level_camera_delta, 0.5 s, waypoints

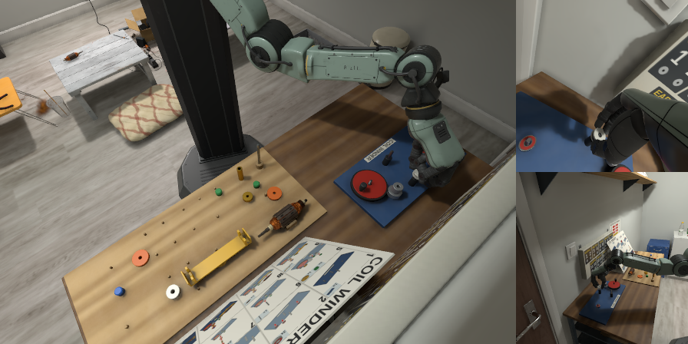R 374 596 373, 0 100 0, 50 0 -87, 21, tips 20 34 148, 31 74 149, 8 74 150, -13 52 67. Base. Camera 673, -4 84 54, 100 5 0

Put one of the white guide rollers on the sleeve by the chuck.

R500512500500500500485t500512497i499496499m500493497r500499500 B500500500
